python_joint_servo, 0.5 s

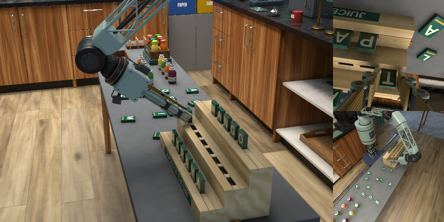R joints 18 72 61 -15 98 -14, 721 -317 125, -79 0 -61, 0 -100 0, 40. Torso joints 226. Camera 1034 858 642, -20 -90 -39, -97 23 -2
arm.servo_j([0.319, 1.249, 1.061, -0.254, 1.710, -0.239])
arm.gripper.move(0.040)
torso.move(0.226)

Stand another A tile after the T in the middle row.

arm.servo_j([0.310, 1.257, 0.974, -0.292, 1.742, -0.229])
